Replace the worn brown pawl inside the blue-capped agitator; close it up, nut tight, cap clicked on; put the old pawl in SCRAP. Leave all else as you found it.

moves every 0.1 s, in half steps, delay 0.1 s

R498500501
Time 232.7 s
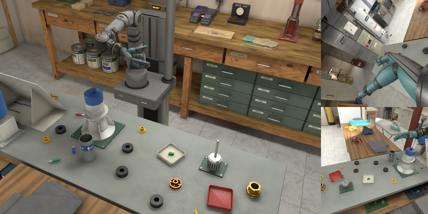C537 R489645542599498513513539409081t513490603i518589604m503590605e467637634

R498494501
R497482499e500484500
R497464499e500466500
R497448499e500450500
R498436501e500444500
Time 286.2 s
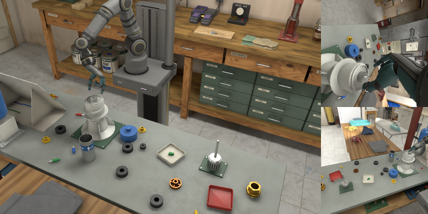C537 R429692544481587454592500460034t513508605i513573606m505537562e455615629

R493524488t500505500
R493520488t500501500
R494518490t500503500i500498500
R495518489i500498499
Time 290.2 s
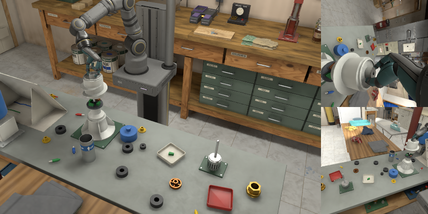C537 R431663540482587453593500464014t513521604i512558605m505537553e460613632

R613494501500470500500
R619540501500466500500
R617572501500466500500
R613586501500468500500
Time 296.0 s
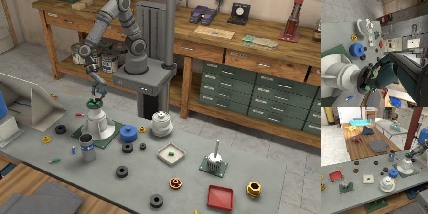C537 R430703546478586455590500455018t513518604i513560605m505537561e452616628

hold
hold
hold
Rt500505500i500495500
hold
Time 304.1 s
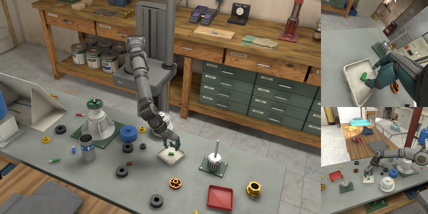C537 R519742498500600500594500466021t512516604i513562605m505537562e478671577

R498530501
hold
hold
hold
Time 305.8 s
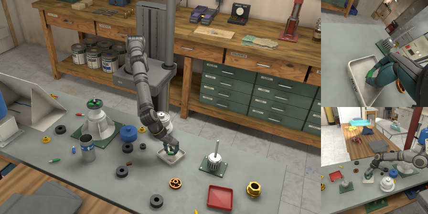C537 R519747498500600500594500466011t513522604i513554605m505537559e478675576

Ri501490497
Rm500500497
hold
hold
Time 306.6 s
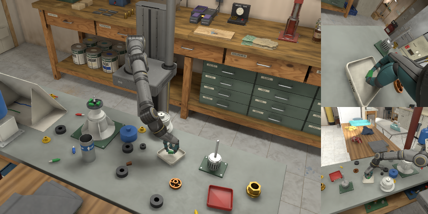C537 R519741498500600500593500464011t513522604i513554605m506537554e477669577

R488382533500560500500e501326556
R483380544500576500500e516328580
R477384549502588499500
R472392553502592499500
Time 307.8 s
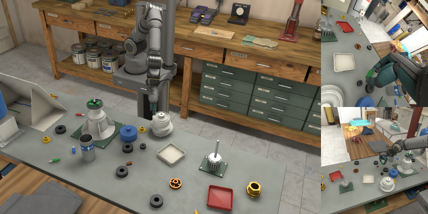C537 R494700519502600500475500403011t513522604i513554605m506538552e497623618

R383478546502594504500
R380480545502594504500
R378482546502594504500
R378484546502594504500
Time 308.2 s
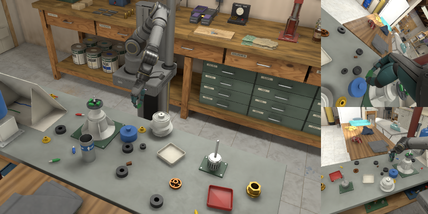C537 R475697527502600500429501430011t513522604i513554605m506538552e506626621

R379484548502592504500
R379484548502592504500
R379484548503592503500
R380486545503594501500
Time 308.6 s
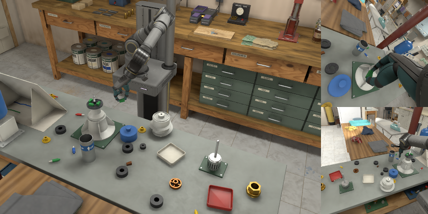C537 R455695535501600499403501475011t513522604i513554605m506538552e510632615

R380486545503594501500
R382488544501590502500
R394502542501580502500
R412518534501566502500
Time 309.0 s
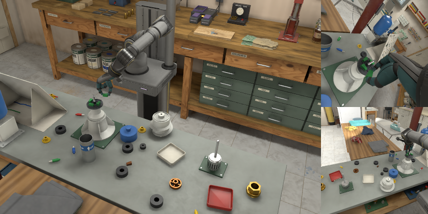C537 R436693542500600500404500527011t513522604i513554605m506538552e505638603

R445536523500542500500
R472546511500522500500e491530469
R490536506
R496520502
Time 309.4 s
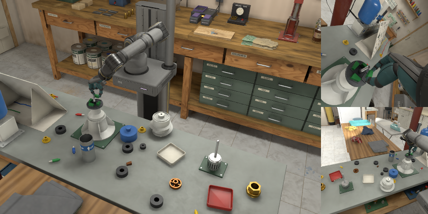C537 R429699545500600500411500545011t513522604i513554605m506538552e503643596

hold
hold
hold
R499506503
R499512507
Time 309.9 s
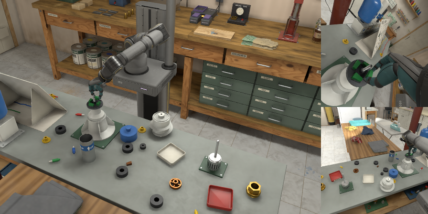C537 R429700545500600500411500545011t513522604i513554605m506538552e503643596

R499516507
R498516505
R497514503
R498512501
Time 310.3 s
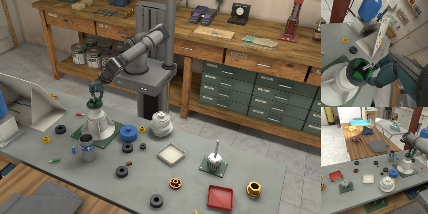C537 R429703546500600500411500545011t513522604i513554605m506538552e503644596

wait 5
R498502501
hold
hold
Rt500505499i500495499
R498500501500502500500t499500500i500499500
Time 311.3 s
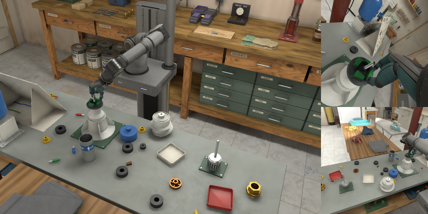C537 R429704546500600500411500545011t513522604i513554605m506538552e504644596

Rt500499500i500501500
R498498501500500500500t500498500i500502500
R497488499t500498500i500502500
R498472501t500497500i500503500
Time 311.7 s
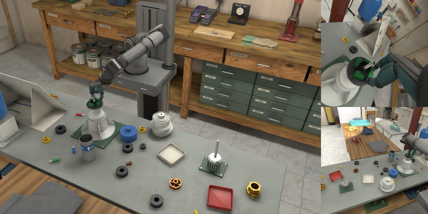C537 R429704546500600500411500545014t513520604i513556605m506538552e504644596

R498450501t500497500i500505500m500500501
R496434502i500505500m500499504
R496432502m500500505
R498440501i500502500m500500505
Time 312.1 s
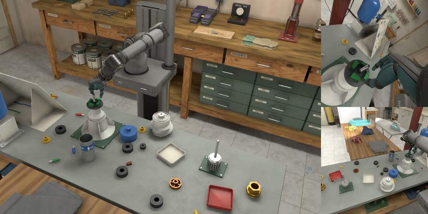C537 R429696546500600500411500545019t512517604i513561605m506537555e503641598

R498462501m500500505
R498480501m500499504
Rt500499500m500499504
hold
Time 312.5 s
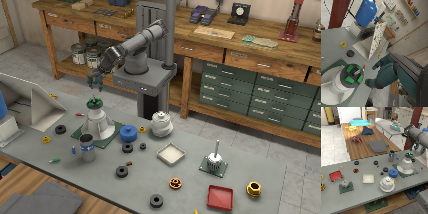C537 R429690546500600500411500545020t512517604i513562605m506537561e502639599

hold
hold
Re486480508
Re468460517
Re453444524
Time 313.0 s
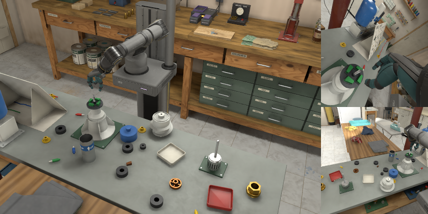C537 R429690546500600500411500545021t512516604i513562605m506536562e500637600

Re444444527
Re442448526
Re439454525
R504500500500496500500t500496500i500504500e446460527
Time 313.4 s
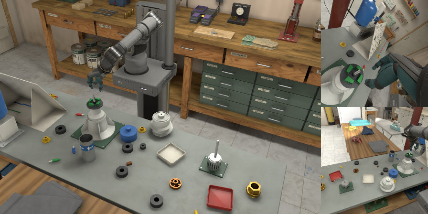C537 R429690546500600500411500545021t512516604i513562605m506536562e491628604

R529506501494490502500e470464536
R557514502489482505500
R588524505483472505500
R609532507481466506500
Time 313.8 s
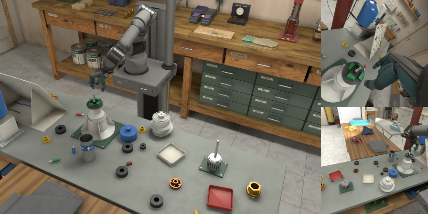C537 R435691546498600496408500539026t512513604i513566605m506536562e488622612

R620536507478462505500
R624536507476462505500
R624536507476462504500
R624536507476462504500
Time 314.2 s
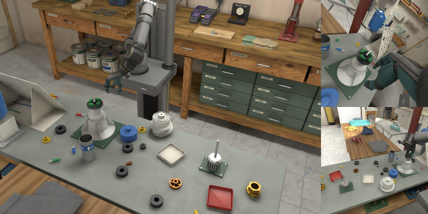C537 R455697546497598483402500519026t512512604i513566605m506536562e489617624

R622536508477462501500
R622536506476462499500
R622536506475462497500
R622536506475460497500
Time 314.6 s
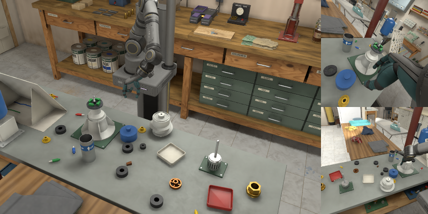C537 R475703547501595469400500497026t512512604i513566605m506536563e490616630

R622538506476460495500e545512529
R618536508478462494500
R602532506480468493500
R580524504484474493500
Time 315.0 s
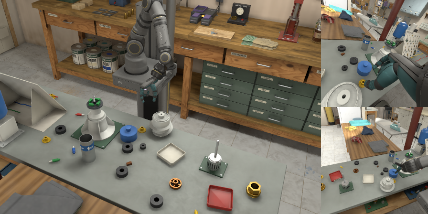C537 R496709548511590457403500475026t512512604i513566605m506536563e498618635

R548514502490484496500
R522506502
hold
hold
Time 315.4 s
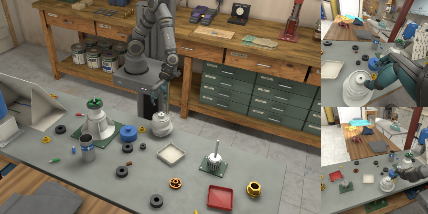C537 R505711548517587453406500466026t512512604i513566605m506536563e501620636

hold
hold
hold
R495498498
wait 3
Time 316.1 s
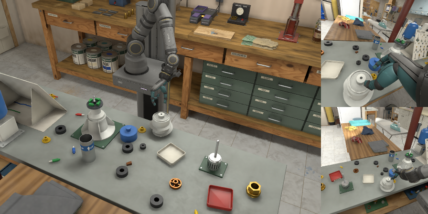C537 R505711548517587453406500466026t512512604i513566605m506536563e501620636

R497498499
hold
Re487494490
R497500499
R500514494
R503532486
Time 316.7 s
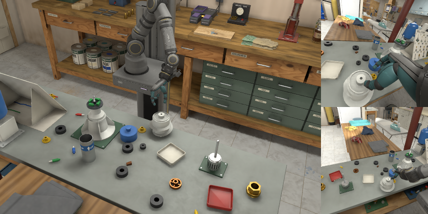C537 R505711548517587453406500466026t512512604i513566605m506536563e500619635

R506548478
R506556474e554538469
R506556474e550540469
R505550476e543538474
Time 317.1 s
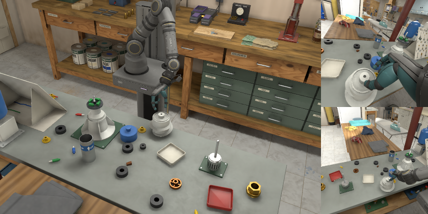C537 R506719544517587453406500466026t512512604i513566605m506536563e509625631

R503536481
hold
hold
hold
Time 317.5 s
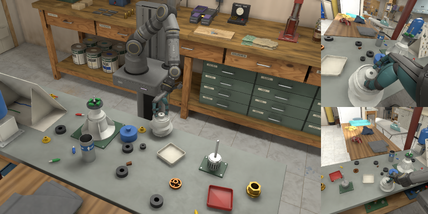C537 R507725541517587453406500466026t512512604i513566605m506536563e513629628

hold
Rt500504500i500496500
Rt500505500i500495500
Ri500495500
Rt500504500i500495500
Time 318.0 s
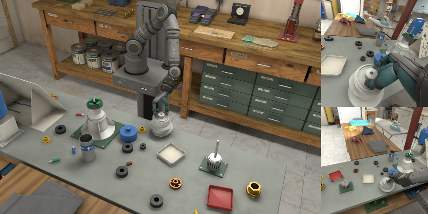C537 R507725541517587453406500466020t512516604i513562605m506536563e513629628

Rt500503500i500495500
Rt500503500i500495500
Rt501500500i500498500
Rt501505499i501494498m500500499
Rt501510498i501490497m500500497
Rt501512498i502489497
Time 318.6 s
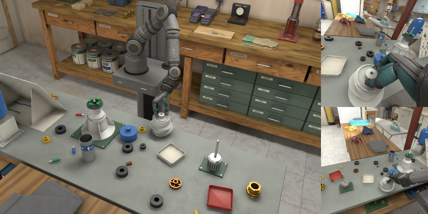C537 R507725541517587453406500466017t513517604i513558605m506537562e513629628

Rt501512498m500500497
Rm500500497
Ri501489498
Rm500500497
hold
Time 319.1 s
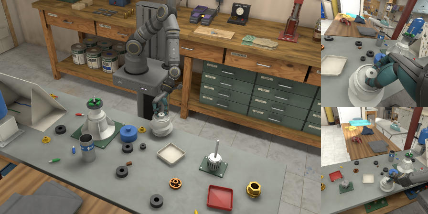C537 R507725541517587453406500466016t513519604i513558605m506537557e513629628

hold
R497468499t500508498i501492498m500500498
R496434500t500504499i500496499
R478398500500506500500m500501499
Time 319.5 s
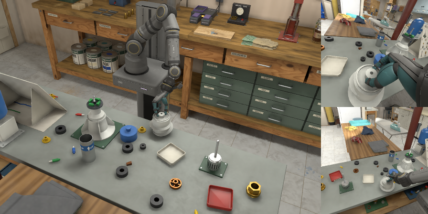C537 R507721541517587453406500466016t513518604i513558605m506537555e510627629

R457382500500516500500
R428386499500528500500t501507499i501494499
R409394499500538500500t500508499i501493499
R395404498500542500500t500509499i501492498m500500499
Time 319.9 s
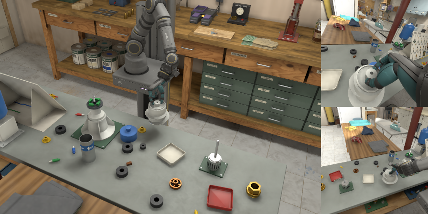C537 R497702541511587452402500478017t513518604i513558605m506538554e495617632

R389406498500544500500t500510498i501490497
R387408499500546500500t501511498i502489497
R387408499500546500500t501512497i502489497m500500499
R389408498500546500500
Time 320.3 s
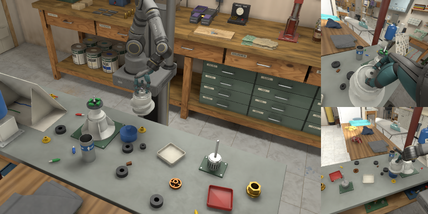C537 R479686541499587450400500504016t512519604i513557605m506538553e482614632

R386408497500546500500
R386408497500546500500
R386408497501546502500
R384412498501548502500
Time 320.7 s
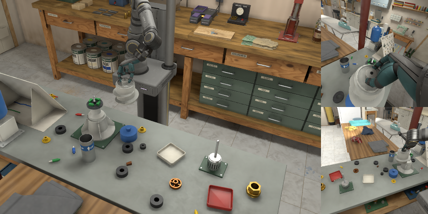C537 R460671540486587453404501530016t512519604i513557605m506538553e478613632

R382418497501548502500
R375434495500550500500
R373456496500550500500
R386502495498546501500
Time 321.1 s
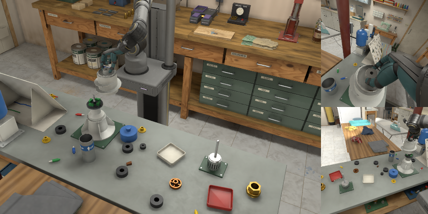C537 R440660540473587459417500555016t512519604i513557605m506538553e484616624

R405544496499536503500
R440570497499522503500
R468572500500512500500
R488550503500504500500
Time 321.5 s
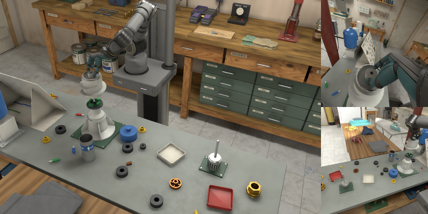C537 R427668540466587464427500568016t512519604i513557605m506538553e488621614

hold
hold
R500500500
hold
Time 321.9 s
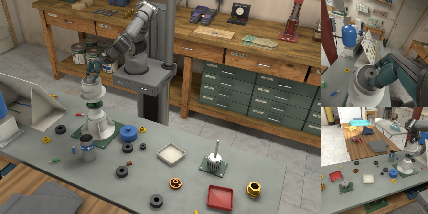C537 R427672540466587464427500569016t512519604i513557605m506538553e489621614

hold
hold
hold
hold
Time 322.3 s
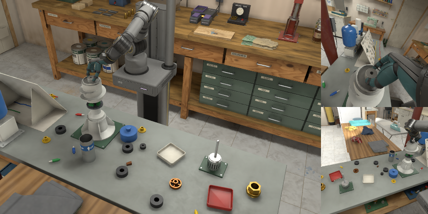C537 R427672540466587464427500569016t512519604i513557605m506538553e489621614

R500500500
hold
hold
R497520503
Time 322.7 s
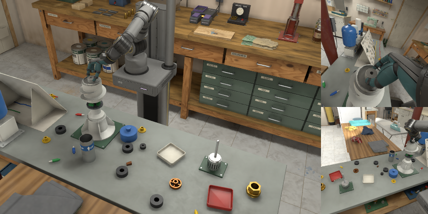C537 R427672540466587464427500569016t512519604i513557605m506538553e489621614

R496542506
R496564506
R497572503
R497572503
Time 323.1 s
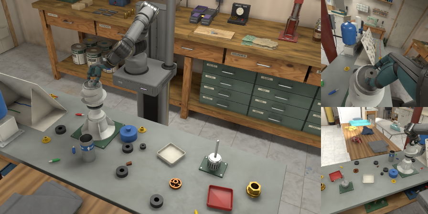C537 R427681540466587464427500569016t512519604i513557605m506538553e490622612

R497568503t502511497
R499556503
R500544500
R498538501
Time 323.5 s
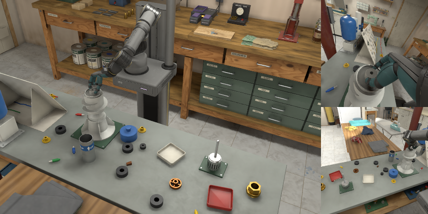C537 R427691541466587464427500569016t513519604i513557605m506538553e492625609

R498538501
R498542501
R498542501
R498532501
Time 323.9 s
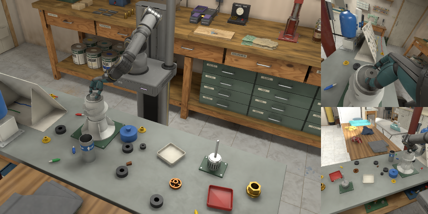C537 R427698541466587464427500569016t513519604i513557605m506538553e494627606

hold
hold
hold
hold
Rt500506499i500495499
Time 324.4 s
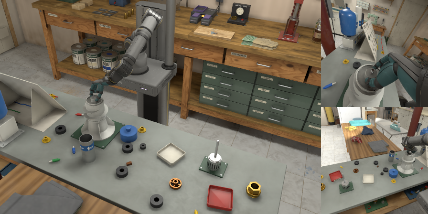C537 R427700541466587464427500569016t514519604i513557605m506538553e494628606

R497500499500502500500t499500500i500500501
Rt500499500i500501500
R497496499500500500500t500498500i500501500
R498474501t500498500i500502499
R502448499501496497500t500497500i500503500
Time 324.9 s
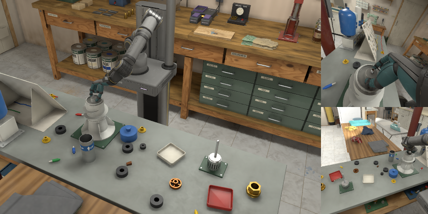C537 R427700540466587464428500569019t513517604i513559605m506538553e494628606

R521422487504482494500t500495500i500506500m500499504
R541416474507466491500t500497500i500506500m500499506
R568450459514448488500m500499507
R585498450518434486500t500499500i500502500m500500505
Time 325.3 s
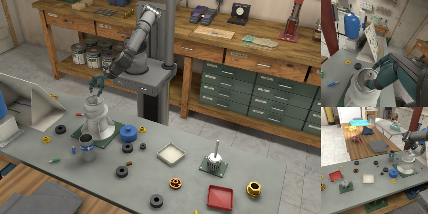C537 R432688538473589463420501560025t513513604i513565605m506536557e491622613

R594544444522428485500m499500504
R594570444523428486500
R590582446523432488500
R588588446522434491500
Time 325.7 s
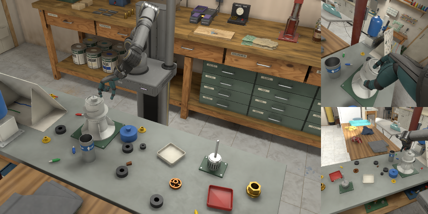C537 R448695529494595468403502524026t513512604i513566605m505536562e491623611

R586592447523436493500
R587594449522436495500
R587594449523438497500
R589594448523438499500
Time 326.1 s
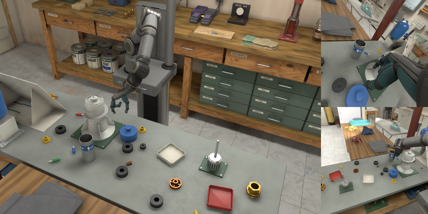C537 R463710521507598482401505488026t513512604i513566605m505536562e494629604

R588594446522438502500
R584592448522438502500
R577582455519444503500
R561566464515454505500
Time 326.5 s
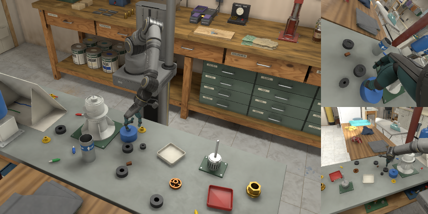C537 R478726512509600499411508455027t513512604i513566605m505536562e496639595

R540542477508472503500
R517520489504486500500
hold
R500500500
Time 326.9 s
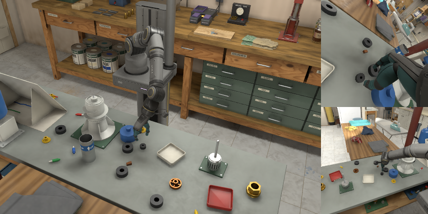C537 R484733509507600505419509442027t513512604i513566605m505536562e496644592

hold
hold
Rt500499501i500501501m500500501
Rt499494501i501507501m500501510
Rt499487501i504515501m499509527
